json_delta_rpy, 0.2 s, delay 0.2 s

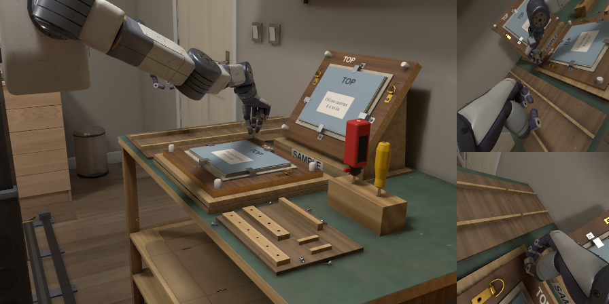R 680 135 85, 1 -1 -100, 87 50 1, 10, tips 15 32 124, 24 57 126, 6 57 125, -10 43 56, -22 41 51. L 451 321 203, 0 0 -100, -90 43 0, 5, tips 18 -33 106, 18 -61 108, 6 -43 74, -10 -40 66, -21 -39 60. Base. Camera -78 -1205 493, 42 85 -30, 89 -45 0

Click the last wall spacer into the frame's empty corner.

{"right": {"position": {"x": -0.2, "y": -0.3, "z": -3.4}, "grip": 0.00}}
